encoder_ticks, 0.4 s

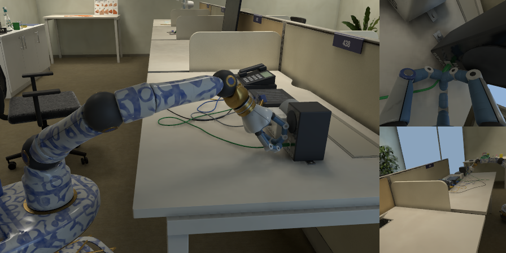R joints -95 -56 -99 72 100 -55 -82, 550 -509 784, 49 -48 -72, -36 -87 33, 0, tips 0 -9 133, 2 2 129, -8 7 134. Torso joints 190. Base. Camera -260 -949 1195, 65 66 -37, 71 -70 0
966,1407,921,2872,3188,1417,1115,0,0,-9,133,2,2,129,-8,7,134,190,0,0,2048

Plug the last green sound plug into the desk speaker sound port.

970,1409,921,2877,3187,1418,1118,28,0,14,112,-19,-11,103,21,-12,98,190,0,0,2048
